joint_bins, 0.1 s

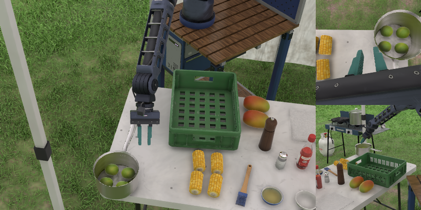R joints -34 54 6 70 14 23 -35, 936 568 175, 34 47 -81, 85 -53 6, 24. Camera 1532 1478 1408, -42 -59 -69, -82 58 1

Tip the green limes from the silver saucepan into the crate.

123 133 119 121 128 130 140 56
